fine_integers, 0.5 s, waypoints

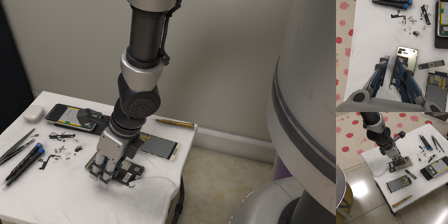R 55 479 353, -8 35 -93, 98 -13 -14, 26. Camera -364 193 983, 70 22 -68, 30 -95 0
5484,47853,35335,-21277,-18259,-2386,2579

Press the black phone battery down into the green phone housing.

5461,47914,36469,-21239,-18223,-2391,2600
